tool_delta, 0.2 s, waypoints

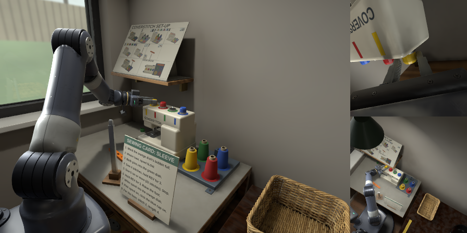R -102 261 963, 92 14 38, -38 0 92, 35. Base. Camera 520, 1 33 94, 100 -4 0

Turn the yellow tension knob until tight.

R498497519500500500499 B500500500
